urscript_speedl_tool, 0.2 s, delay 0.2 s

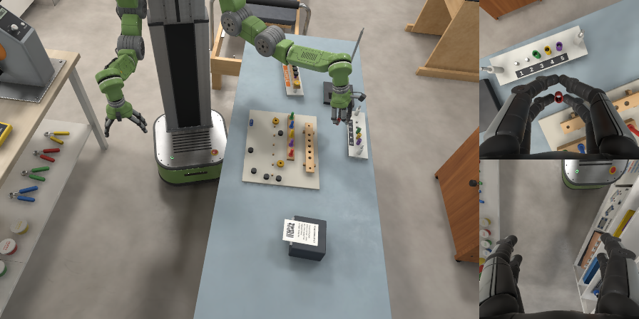R -402 1081 901, 0 100 0, 98 0 18, 126, tips 18 -74 147, 18 74 147, -18 74 147, -18 -74 147. L 466 1030 941, 29 94 -16, -50 1 -87, 0, tips 18 6 146, 18 -7 146, -18 -14 146, -18 14 147. Base. Camera 1143, 4 82 58, 100 -5 0

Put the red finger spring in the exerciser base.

speedl(in_tool([0.000, 0.000, 0.000, 0.00, 0.00, 0.00]), a=5) # right
rq_move(0) # right
set_thumb([0.000, 0.000, 0.000]) # right
set_index([0.000, 0.000, 0.000]) # right
set_middle([0.000, 0.000, 0.000]) # right
set_ring([0.000, 0.000, 0.000]) # right
speedl(in_tool([0.109, -0.160, 0.032, -0.18, 0.00, 0.45]), a=5) # left
rq_move(255) # left
set_thumb([0.000, 0.000, 0.000]) # left
set_index([0.000, 0.000, 0.000]) # left
set_middle([0.000, 0.000, 0.000]) # left
set_ring([0.000, 0.000, 0.000]) # left
set_base([0.000, 0.000, 0.00])
